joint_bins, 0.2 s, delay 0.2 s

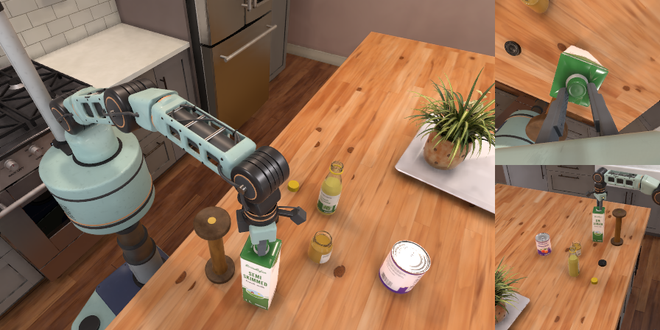R joints 87 60 -8 33 7 87 -51, 39 -746 249, 0 -1 -100, -65 -76 1, 28. Torso joints 353. Camera -241 -965 858, 53 47 -71, 65 -76 -2

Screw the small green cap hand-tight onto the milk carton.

124 128 117 130 138 127 208 1 128
